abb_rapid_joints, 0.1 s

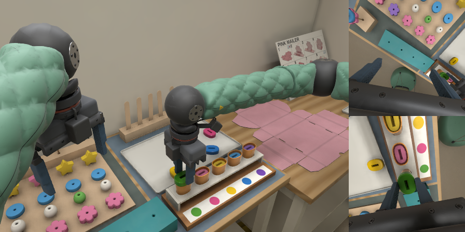R joints 76 37 -78 105 -100 96 -2, 761 -100 111, 0 0 -100, -92 38 0, 38. L joints 93 34 -83 90 92 -99 56, 858 126 273, 0 0 -100, 0 -100 0, 110. Torso joints 691. Camera 519 324 601, 45 -71 -54, -85 -53 -1
T_ROB_R: MoveAbsJ [76.0,36.9,-77.7,104.5,-100.3,96.2,-1.6], vmax, fine, tool0;
T_ROB_R: g_MoveTo 37.6;
T_ROB_L: MoveAbsJ [93.1,33.9,-82.7,89.7,92.1,-98.8,56.1], vmax, fine, tool0;
T_ROB_L: g_MoveTo 110.0;
Set_torso [691.2];

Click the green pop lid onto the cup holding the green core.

T_ROB_R: MoveAbsJ [75.4,36.9,-78.0,104.4,-100.8,95.7,-1.9], vmax, fine, tool0;
T_ROB_R: g_MoveTo 27.7;
